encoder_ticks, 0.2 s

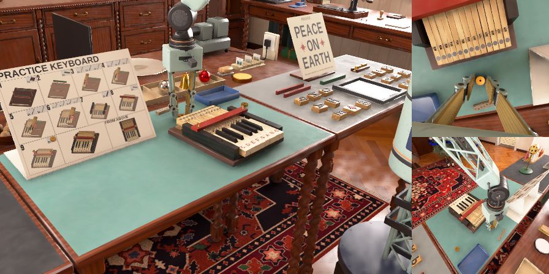R joints 50 56 87 0 37 -121, 594 -681 28, 0 0 -100, 95 -33 0, 36. Torso joints 166. Base. Camera 1451 386 624, -60 -66 -45, -75 66 3
2621,2690,3035,2047,2465,668,36,166,0,0,2048

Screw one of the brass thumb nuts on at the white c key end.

2621,2691,3035,2047,2466,668,0,166,0,0,2048
